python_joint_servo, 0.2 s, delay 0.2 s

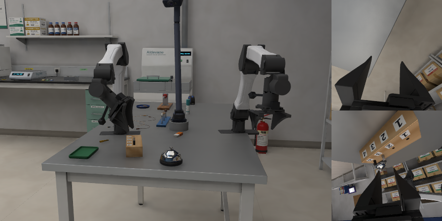R joints -8 -5 121 49 41 -61, 348 -237 101, 27 73 -63, -88 45 14, 35. L joints 0 24 78 78 88 3, 399 291 112, 2 -3 -100, -5 100 -3, 75. Camera 1528 -158 404, -98 6 -19, 6 100 0
right.servo_j([-0.146, -0.085, 2.113, 0.864, 0.709, -1.064])
right.gripper.move(0.035)
left.servo_j([0.003, 0.416, 1.355, 1.354, 1.538, 0.054])
left.gripper.move(0.075)

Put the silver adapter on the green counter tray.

right.servo_j([-0.178, -0.051, 2.156, 0.886, 0.590, -1.281])
